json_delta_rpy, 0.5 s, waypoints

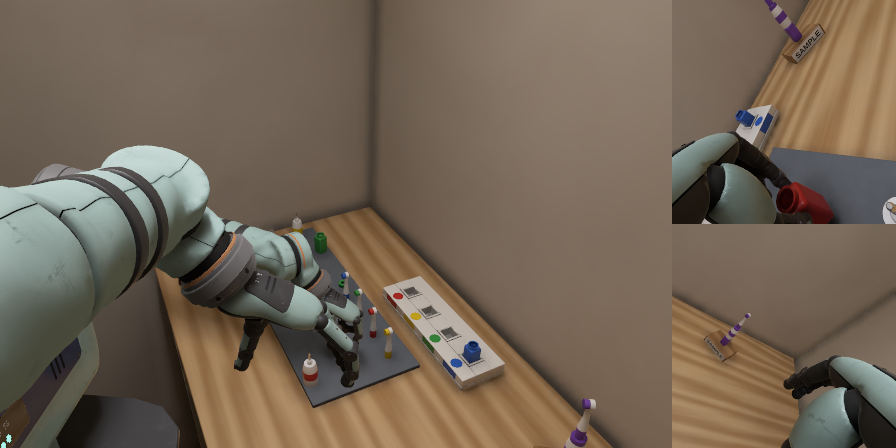R 342 34 1205, 0 0 -100, 100 0 0, 81, tips 13 -10 103, 18 89 104, 3 90 105. L 352 404 865, 0 0 -100, -100 5 0, 10, tips 13 -23 104, 13 -54 105, 5 -36 60. Base. Camera 423 -310 1586, -10 84 -54, 99 10 -2

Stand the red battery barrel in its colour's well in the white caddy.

{"right": {"position": {"x": -0.1, "y": -0.2, "z": 0.0}, "rotation": {"roll": 0.0, "pitch": -0.1, "yaw": 0.0}}, "left": {"position": {"x": 30.4, "y": 44.9, "z": 77.1}, "rotation": {"roll": -0.3, "pitch": -0.2, "yaw": 10.4}, "grip": 0.00, "thumb": {"thumb_x": 0.9, "thumb_y": -12.8, "thumb_z": -3.7}, "index": {"index_x": 1.2, "index_y": 12.0, "index_z": -4.0}, "middle": {"middle_x": 0.0, "middle_y": -0.1, "middle_z": -4.5}}}
